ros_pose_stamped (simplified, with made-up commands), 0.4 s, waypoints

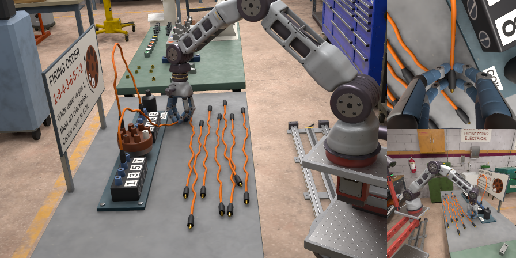R 378 -638 18, 15 2 -99, 9 -100 -1, 4, tips 18 -9 147, 18 11 147, -18 15 146, -18 -14 147. Base. Camera 1684 408 773, -72 -54 -43, -57 82 -8
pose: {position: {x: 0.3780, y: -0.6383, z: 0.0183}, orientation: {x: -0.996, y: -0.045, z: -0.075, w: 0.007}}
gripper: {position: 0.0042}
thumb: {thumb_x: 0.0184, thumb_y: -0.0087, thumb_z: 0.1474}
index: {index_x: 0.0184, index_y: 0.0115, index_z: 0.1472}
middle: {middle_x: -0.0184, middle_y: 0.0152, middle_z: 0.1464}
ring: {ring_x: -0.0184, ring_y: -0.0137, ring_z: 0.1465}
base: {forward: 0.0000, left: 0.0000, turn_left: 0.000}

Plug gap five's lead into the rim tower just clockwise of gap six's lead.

pose: {position: {x: 0.3797, y: -0.6369, z: 0.0252}, orientation: {x: -0.996, y: -0.046, z: -0.076, w: 0.003}}
gripper: {position: 0.0000}
thumb: {thumb_x: 0.0184, thumb_y: 0.0119, thumb_z: 0.1361}
index: {index_x: 0.0184, index_y: -0.0176, index_z: 0.1320}
middle: {middle_x: -0.0184, middle_y: -0.0120, middle_z: 0.1330}
ring: {ring_x: -0.0184, ring_y: 0.0138, ring_z: 0.1331}
base: {forward: -0.0002, left: -0.0001, turn_left: 0.000}
